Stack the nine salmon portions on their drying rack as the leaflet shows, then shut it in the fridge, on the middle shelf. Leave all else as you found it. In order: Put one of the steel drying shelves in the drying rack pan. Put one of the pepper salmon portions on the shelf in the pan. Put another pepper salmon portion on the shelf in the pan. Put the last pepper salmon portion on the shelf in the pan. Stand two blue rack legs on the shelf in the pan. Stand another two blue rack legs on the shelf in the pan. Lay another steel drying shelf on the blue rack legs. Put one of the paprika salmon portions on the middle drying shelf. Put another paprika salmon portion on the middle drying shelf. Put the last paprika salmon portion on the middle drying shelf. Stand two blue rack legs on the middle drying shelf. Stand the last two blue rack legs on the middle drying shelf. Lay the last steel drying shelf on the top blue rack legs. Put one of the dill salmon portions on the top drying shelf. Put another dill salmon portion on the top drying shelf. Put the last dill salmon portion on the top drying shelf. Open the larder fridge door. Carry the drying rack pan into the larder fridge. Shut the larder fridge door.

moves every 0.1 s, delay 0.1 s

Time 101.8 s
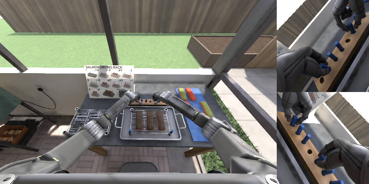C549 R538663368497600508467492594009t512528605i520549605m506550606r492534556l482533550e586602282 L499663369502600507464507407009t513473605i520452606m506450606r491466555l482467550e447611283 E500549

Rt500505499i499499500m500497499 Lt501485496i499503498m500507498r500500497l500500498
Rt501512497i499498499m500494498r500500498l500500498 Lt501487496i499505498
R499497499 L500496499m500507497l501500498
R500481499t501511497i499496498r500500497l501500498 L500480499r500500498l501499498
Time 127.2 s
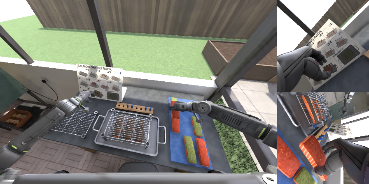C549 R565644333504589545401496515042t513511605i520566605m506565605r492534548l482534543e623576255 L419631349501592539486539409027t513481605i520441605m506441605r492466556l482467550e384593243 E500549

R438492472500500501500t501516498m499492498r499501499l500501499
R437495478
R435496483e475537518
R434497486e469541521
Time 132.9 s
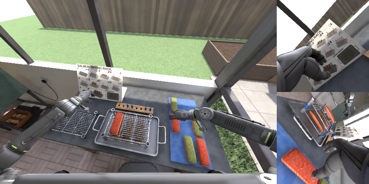C549 R569653321499596527401494515064t512501605i520578605m505578605r492534555l482533550e625575252 L419631349501592539486539409027t513481605i520441605m506441605r492466556l482467550e384593243 E500549

hold
hold
hold
R500512499
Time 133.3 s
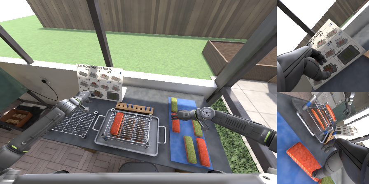C549 R572655321499596528401495515064t512501605i520578605m505578605r492534555l482533550e625576252 L419631349501592539486539409027t513481605i520441605m506441605r492466556l482467550e384593243 E500549

R500525499499501499500
R500534499
R500534499
R500524498
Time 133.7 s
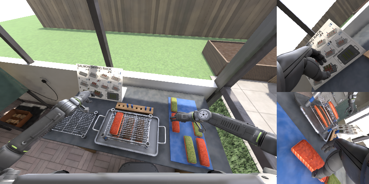C549 R572663321500596527401495515064t512501605i520578605m505578605r492534555l482533550e623580253 L419631349501592539486539409027t513481605i520441605m506441605r492466556l482467550e384593243 E500549

hold
hold
Rt500502500i500497500m500497500
Rt500507500i500492500m500492500
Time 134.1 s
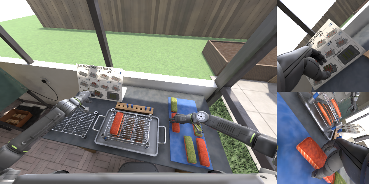C549 R572668321500596527401496515064t512501605i520578605m505578605r492534555l482533550e621584254 L419631349501592539486539409027t513481605i520441605m506441605r492466556l482467550e384593243 E500549

Rt500511500i500488500m500488500
Rt500511500i500488500m500488500
Rt500509500i500495500m500495500
Rt500501500i499499500m500499500
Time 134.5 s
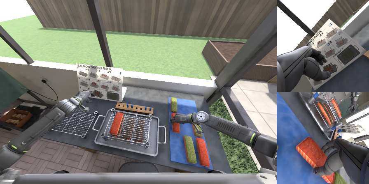C549 R572668321500596527401496515045t512509605i520567606m505567606r492534555l482533550e621584254 L419631349501592539486539409027t513481605i520441605m506441605r492466556l482467550e384593243 E500549

Rt501507500i499497500m500497499r500500499l500500499
Rt501512498i499494499m500494498r500500497l500500498
R500496500t501515498i499493499m500493498
R500480499t501516498i499491499m500491498l501500498
R498461498r500500498l501500498
R491452495r500500498
R482452490t500516498r500500498l500500498
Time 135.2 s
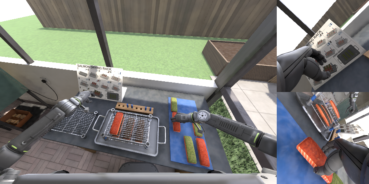C549 R572662321500596527401496515042t513511605i520566605m506565605r492534552l483533547e623580253 L419631349501592539486539409027t513481605i520441605m506441605r492466556l482467550e383593243 E500549

R469460484500501500500
R458467478i500492499r500500498l500500498
R449474477
R445479478
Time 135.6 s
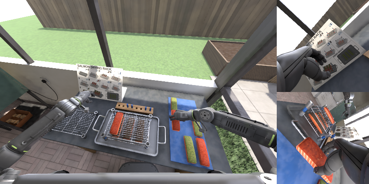C549 R563648316501596527401496516042t512511605i520565605m506565605r492534550l482533545e626573251 L419631349501592539486539409027t513481605i520441605m506441605r492466556l482467550e384593243 E500549

R442485482r500501498l500501499
R440489487e484528521
R438494492e477536526
R437496495e470540529
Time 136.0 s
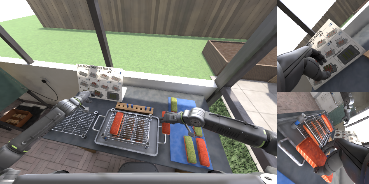C549 R543642310501596526401496516042t512511605i520565605m506565605r492534548l482534543e623578255 L419631349501592539486539409027t513481605i520441605m506441605r492466556l482467550e384593243 E500549

R436499495
R436499496
R435499496
R436499496
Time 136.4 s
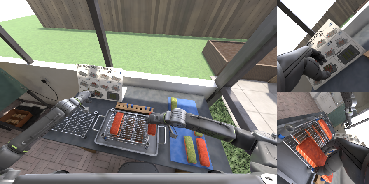C549 R520642309501596526401496516042t512511605i520565605m506565605r492534548l482534543e611593265 L419631349501592539486539409027t513481605i520441605m506441605r492466556l482467550e384593243 E500549

R436499496
R438501497
R443504499
R452507501
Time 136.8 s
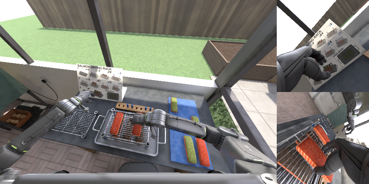C549 R498642308501597526401496517042t512511605i520565605m506565605r492534548l482534543e592606274 L419631349501592539486539409027t513481605i520441605m506441605r492466556l482467550e384593243 E500549

R469505501
Rt502516498r500501499l500501499
R498500499
hold
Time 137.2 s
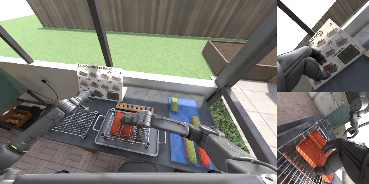C549 R485644309501596526401496517042t512511605i520565605m506565605r492535547l482535543e580610277 L419631349501592539486539409027t513481605i520441605m506441605r492466556l482467550e384593243 E500549

hold
hold
hold
hold
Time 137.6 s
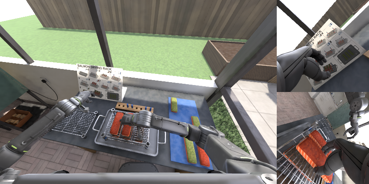C549 R485644309500596526401496516042t513511605i520565605m506565605r492535547l482535542e579610277 L419631349501592539486539409027t513481605i520441605m506441605r492466556l482467550e384593243 E500549

R503499500
hold
hold
hold
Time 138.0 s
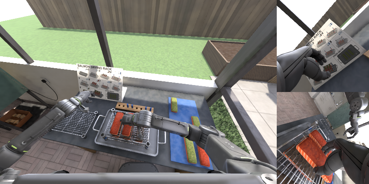C549 R485644309500596527401496516042t513511605i520565605m506565605r492535547l482535542e580610277 L419631349501592539486539409027t513481605i520441605m506441605r492466556l482467550e384593243 E500549

hold
R501504498
R501509498501501501500
R501512497
R500512498t500512498i499494499m499495499r500501500
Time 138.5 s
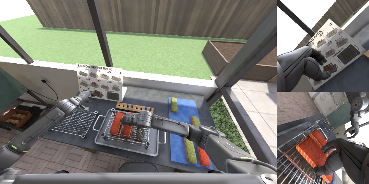C549 R485646309500596527401496517042t513511605i520565605m506565605r492535547l482535542e580611277 L419631349501592539486539409027t513481605i520441605m506441605r492466556l482467550e384593243 E500549

R500508498t500504500i500498500m500498500r500501500
Rt500499500i500501500m500501500r500499500
Rt500499500i500501500m500501500r500499500
Rt500499500i500502500m500502500
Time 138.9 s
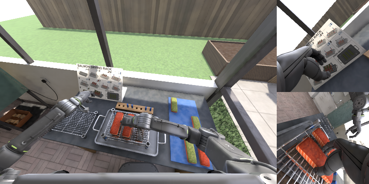C549 R485649309500596527402495517045t513508605i520567606m506566605r492535547l482535542e580612275 L419631349501592539486539409027t513481605i520441605m506441605r492466556l482467550e384593243 E500549

Rt500498500i500502500m500502500
Rt500496500i500506500m500505500r500500501l500499501
Rt500497500i500505500r500499503l500499503
Rt500499500i500503500r500499506l501498504
Rt500501500l501499504
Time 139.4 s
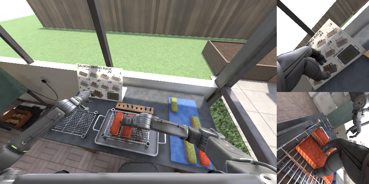C549 R485649309500596527402495517054t513505605i520572606m506571605r492534549l482534544e580612275 L419631349501592539486539409027t513481605i520441605m506441605r492466556l482467550e384593243 E500549

R502497499t500498500i499504500m500504500
R506486499t500496500i499505500m500506500r500500502
R513474498499500501500l500500501
R529474497496500501500r500500502l500500501
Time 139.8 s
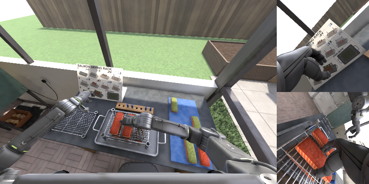C549 R486647309500596527402495517061t513503605i520577606m506576605r492534554l482533547e580611275 L419631349501592539486539409027t513481605i520441605m506441605r492466556l482467550e384593243 E500549

R544483495494500501500l500500501
R557492494492500501500l500500501
R562497493492500501500l500500501
R565499493491501501500l500500501
